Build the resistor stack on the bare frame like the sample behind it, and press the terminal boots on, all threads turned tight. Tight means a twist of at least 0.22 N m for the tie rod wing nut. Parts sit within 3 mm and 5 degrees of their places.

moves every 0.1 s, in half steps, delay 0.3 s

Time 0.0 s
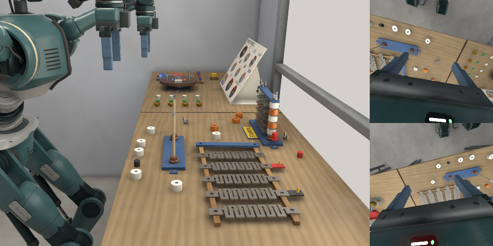C520 R461547464501600500498500600110e396499425 L468558567500600500498500600110e440516635

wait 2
R500500497
R499500494501502498500
R497498490504504498500
R497498488504506498500e483506492
R496498482505508497500e481504492
R496498479507508495500e476508489
R495498478507508495500e474514485
R494500475509510495500e472518483
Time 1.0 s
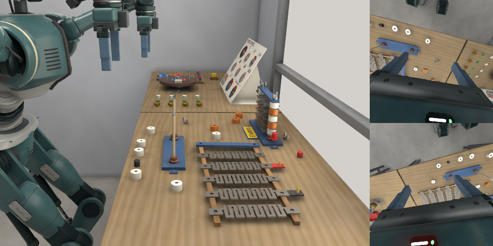C520 R460547462502600503500497600110e394500424 L468558567500600500498500600110e440516635

R494500475511512493500e471522482
R493502474512512494500e469526481
R493504474512510494500e469528481
R494506475515510494500e469530481
R495508478516510492500e470538479
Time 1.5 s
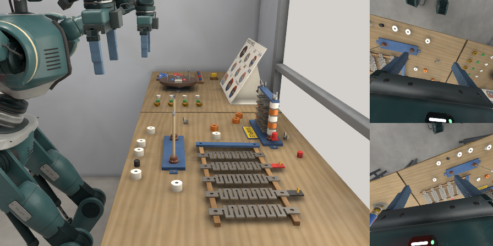C520 R459547456508599510509489599110e387504420 L468558567500600500498500600110e440515635

R495512481519510492500e472544478
R497514485521508493500e476546479
R499516492521506493500
R501518498521506493500
R505518504521504493500
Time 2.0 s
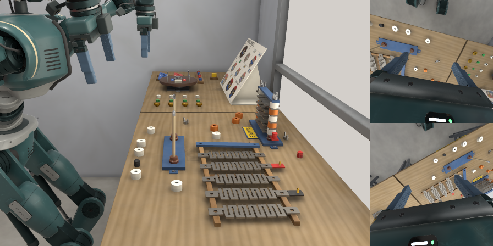C520 R457549449516596523517474595110e379514414 L468558567500600500498500600110e440516635

R509518512522500495500e502554484
R511518519522498495500e510558485
R515518527522496495500e516558487
R517514536519492495500e524556489
R518512545519490495500e532550492
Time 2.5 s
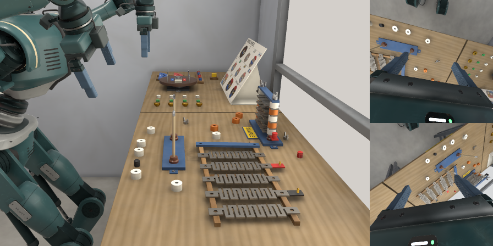C520 R458554449522588541518455587110e376528409 L468558567500600500498500600110e440516635

R520508549517488495500e538542494
R518506552514486496500e542534498
R515502555511484496500
R512502553507484498500e546524503
R509500547500484500500e546512506 Le500500500
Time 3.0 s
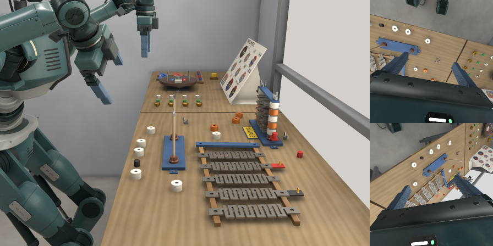C520 R463557459523578558509439578110e383542407 L468558567500600500498500600110e440516635

R503502541496484502500e545502507
R500500538492484504500e547492509 Le500502500
R499500530489486504500e540488511
R498500519485488503500e534482509 Le500502500
R497500513482488504500e533476510
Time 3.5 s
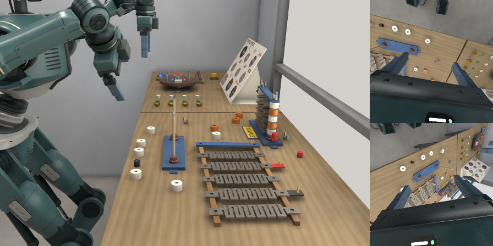C520 R465558472515575564497436576110e395547408 L468558567500600500498500600110e440516635

R497498508481490505500e530472511
R495496503481492505500e524466511
R496494499479494504500
R497494495478494503500e517464511
R496494492476496501500e510458510
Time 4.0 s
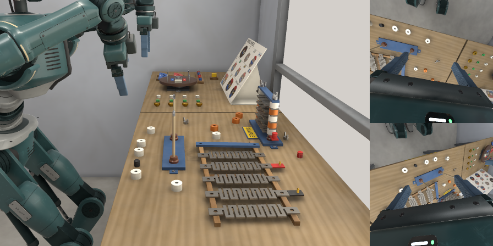C520 R465558478504584554491447584110e405541410 L468557567500600500498500600110e440516635

R497490488477498500500e507460511
R497488485479500501500e504462511
R496488482478502503500e500460510
R495488481479502501500e500464510
R496486479480502500500e495466509
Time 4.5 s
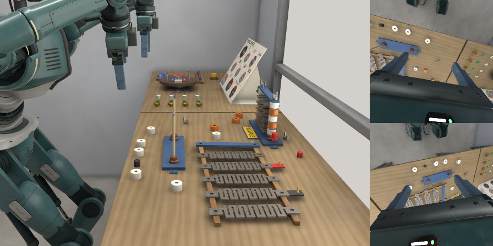C520 R464556476500594535488465593110e409531413 L468558567500600500498500600110e440516635

R496486479482504501500e494470508
R495486478482506501500e493470509
R496486479484506500500e491472508
R495486481486504499500e489474507
R495486481487504500500e491478505
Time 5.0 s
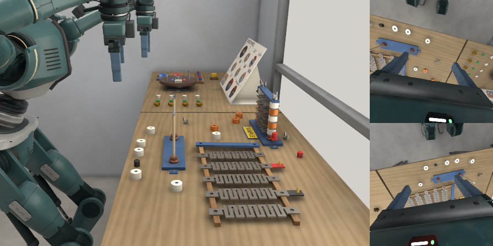C520 R463552471500599517491483598110e408522415 L468558567500600500498500600110e440516635

R495488483490504500500e491482505
R496490486493504499500e492486504
R496492489493504499500e495488503
R499494492494504501500e498490503
R499498494
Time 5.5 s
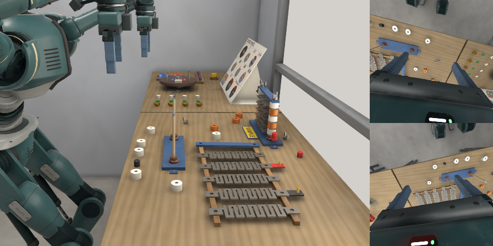C520 R461549466500600505495495600110e405516417 L468558567500600500498500600110e440516635

R500498497497500500500
R498500499
hold
hold
hold
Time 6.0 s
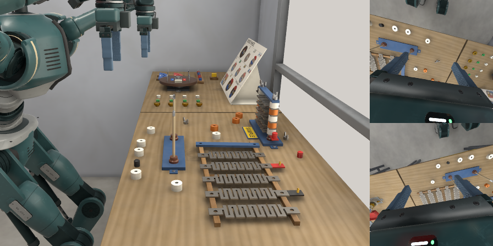C520 R461547464500600501498499600110e405514418 L468558567500600500498500600110e440516635

B507499500
B520498500
B536497500
B548496500
B556496500
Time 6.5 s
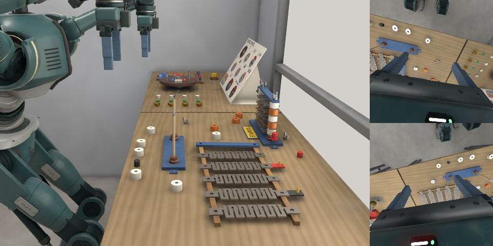C520 R461547464501600500497500600110e405514418 L469557567500600500498500600110e441516635

B558496500
B556496500
B549496500
B539496500
B524497500
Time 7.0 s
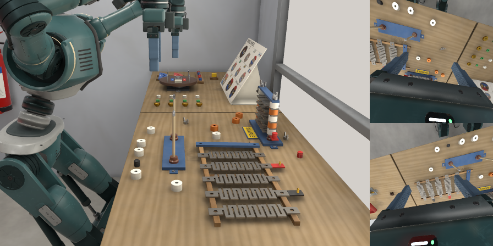C520 R490548462500600500497500600110e430514417 L497558565500600500498500600110e465516634

B509499500
hold
hold
hold
hold
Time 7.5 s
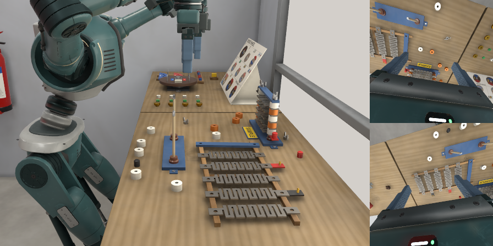C520 R505548461500600500497500600110e448514415 L512558564500600500498500600110e483516633

hold
hold
R500502500 L500502500
R500512500e500512500 L500512500e500512500
R500528500e500528500 L500528500e500528500
R500540500e500540500 L500542500e500540500
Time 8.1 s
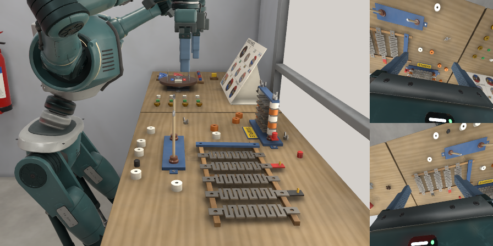C520 R504547461500600500497500600110e448514416 L511558564500600500498500600110e483516633

R500544500e500542500 L500544500e500542500
R500536500e500538500 L500536500e500538500
R500520500e500524500 L500520500e500524500
hold
hold
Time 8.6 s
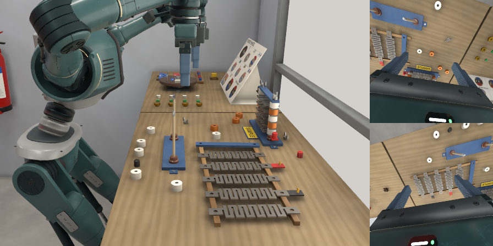C520 R504556461500600500497500600110e448521415 L511567564500600500498500600110e483523633

hold
hold
R512520507500500500460
R526538515500500500460e526512505
R543558526500500500460
R554572532
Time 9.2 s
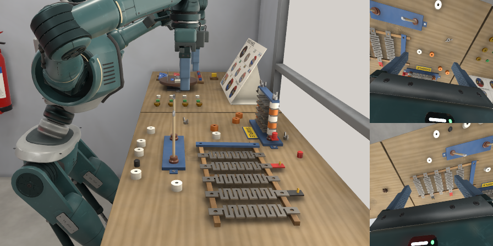C520 R504558461500600500497500600110e448524415 L512568564500600500498500600110e483526633

R558582536
R560586537
R561586535501498498500e558504533
R561586535e560508537
R563586537e562512541
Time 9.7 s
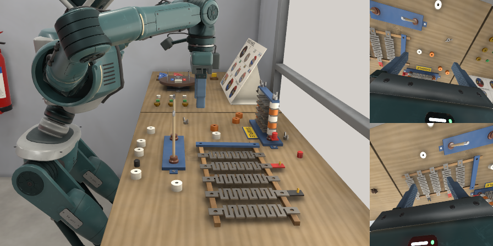C520 R515574468500600500497500600071e458526419 L511568564500600500498500600110e483526633

R562586538e564520545
R563586537e564526548
R563586537e562532551
R561582535e558536553
R555574533501498498500e550538550
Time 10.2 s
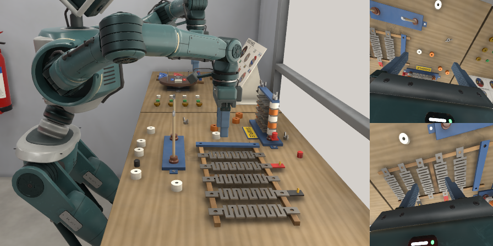C520 R531597478500600500496500600067e475529430 L512568564500600500498500600110e483526633

R543558526e537532540
R529540518
R517520508
R508506503
hold
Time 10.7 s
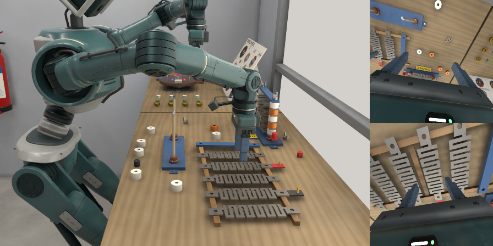C520 R545616486500600500495500600067e489538443 L512568564500600500498500600110e483526633

hold
hold
R500516500 L484498498500492503460
R499534502 L465496496501484506460
R499540502e507534498 L455496495498476509460
R502534501500500500460 L454498497499470512460
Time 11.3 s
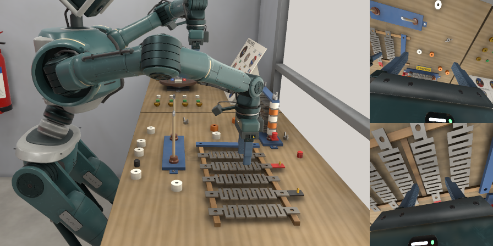C520 R548620487501600500495500600067e491540445 L511568564500600500498500600110e483526633

R501520498500502500460 L463504502497466513460
R500506500500500500460 L475508506496466512465
R500500500500500500460 L493514512496466512500
R500498500500500500490 L509518515494464513500e492510519
R499482502500502500490 L527522521493464512500
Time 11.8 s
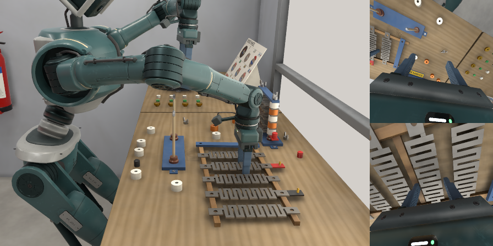C520 R548628488501600500496500600055e492545445 L501568564492600498475500597072e481525635

R495460503500504500490 L539526525494464511500
R480438510500512500500 L548530530494464511500
R463424514500522500500 L552530528491464511500
R452414519500532500500 L553530529490464510500
R446410524500538500500 L553530529491466508500
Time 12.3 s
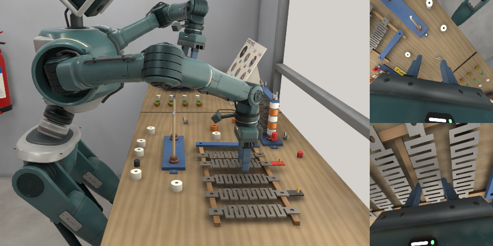C520 R548624488501600500497500600050e492543444 L505573568483598489445500583046e479529641

R443410524500538500500 L553530529489466507500
R441412523500538500500e469446491 L553532529489464507500e496520512
R440420524500538503500e470448496 L552532531489464507500
R442428525500538503500e473454499 L553530529491464505500
R445436525502538501500 L553530529489464504500
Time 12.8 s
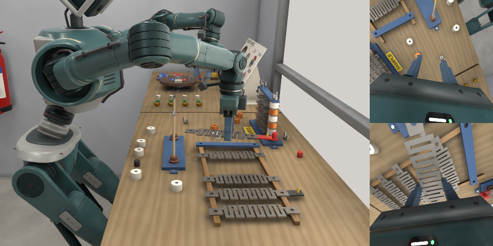C520 R535602493502600500525499597050e485531439 L519581576480594474421500561046e479537645

R446444526500540500500 L553530529488464503500
R446452526499540502500 L553530529488464503500
R448458528499538502500 L553530529488464503500
R448466528502538501500 L553530529487464500500
R448470528502538501500e477466510 L553530529487464500500
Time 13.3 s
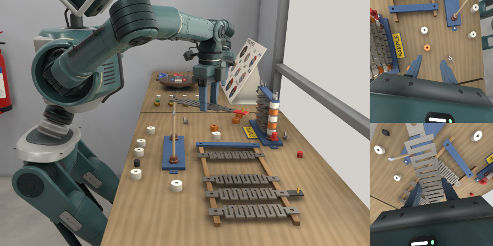C520 R520584500501600501558499582050e477519438 L534589584486590458405500532046e479543648

R448476528500538500500 L553530529487464500500
R447480525500538500500 L553530529487464500500
R450488522502538501500 L553530529487464497500
R452498519502538501500 L553530529488464496500
R454510513500538500500 L553532529488464496500
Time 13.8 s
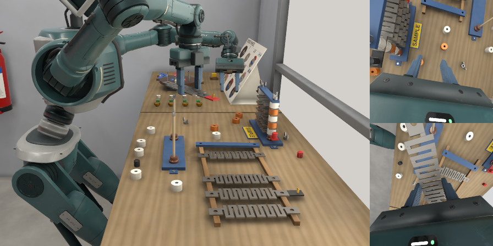C520 R506575507501600500583499556050e472511441 L548597591500584445400500499046e478550649

R457520507500538500500e482480506 L553532529488464496500
R460530502500538500500e485484506 L553530529488466496500
R466534498502534501500e489490504 L553530529489464494500
R474532497502526501500 L555530528488464493500
R482524496500518500500 L553530529489464491500
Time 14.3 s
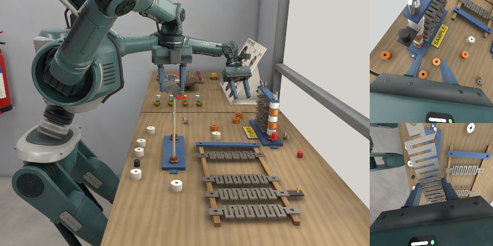C520 R494576512501600500597499524050e467505443 L563605599522577439406500466046e478556650

R491512498500510500500 L555530530491464493500
R497504498 L557528527492464491500
L561524520490464490500e511516483
R500498500 L563522514490464490500
L565516505493466489500
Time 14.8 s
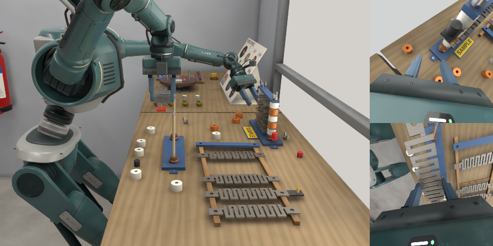C520 R487583511501600501600499502050e465503443 L578613607545568443422499438046e479563649

L562512498495468491500
L553504494496474492500
L539502493497482495500
L521500496
hold
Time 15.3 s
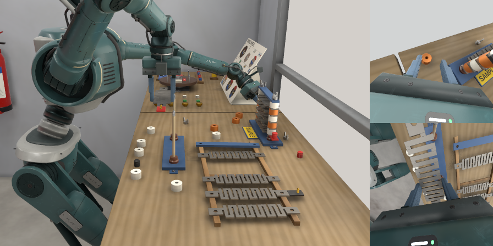C520 R487583511501600501600499502050e465504443 L594618609567559456445499416046e485568641

L500500500501500498500
L500500500
hold
R503500500
R520506500
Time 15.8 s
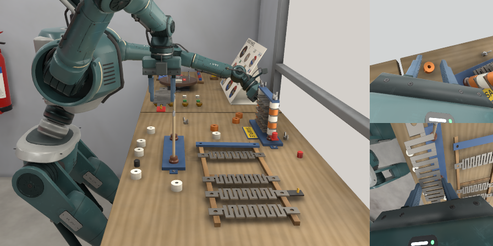C520 R487583511501600501600499502050e465504443 L600618608572557460452499412046e488569637

R537510501
R542512502
R534514502
R520518500
R507520501
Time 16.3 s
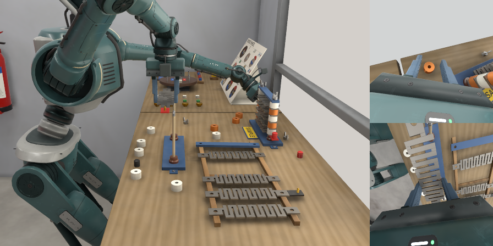C520 R490584511501600501600499502050e468505444 L600618608572557460452500412046e487569637

R502520501
R500520500e507500508
R500520500e505500507
R499518502e506502505
R499510502e504504501
